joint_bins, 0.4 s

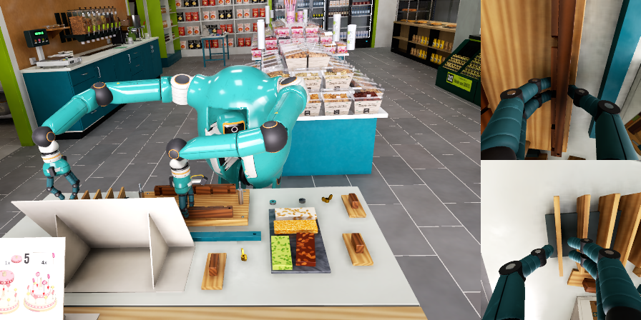R joints 81 78 -84 65 108 -76 -117, 508 -496 78, -5 8 -100, -49 87 9, 22, tips 0 -20 145, 12 18 147, -12 20 147. L joints 90 26 -77 87 -95 83 98, 429 -34 51, -7 -2 -100, 94 33 -7, 18, tips 0 16 145, 12 -19 146, -12 -19 146. Torso joints 468. Base. Camera 1323 572 696, -84 -37 -40, -38 92 -5

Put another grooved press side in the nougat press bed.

125 122 119 122 132 138 124 16 128 133 128 128 124 128 128 123 128 134 132 133 133 134 134 127 67 128 138 129 128 119 129 128 119 129 128 128 128 128
